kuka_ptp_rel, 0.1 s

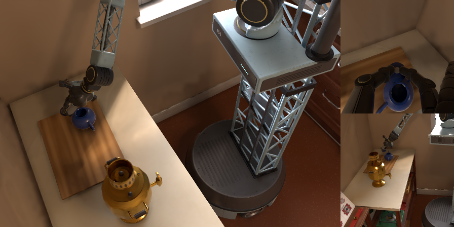R joints 51 81 47 105 28 -50 24, 815 -205 926, 64 -25 -72, -35 -94 1, 10, tips 0 -18 176, 30 125 157, 0 15 176, -30 124 157. Torso joints 759. Camera 646 802 2077, -17 -56 -81, -94 34 -4

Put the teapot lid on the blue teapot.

GRIP(0.0)
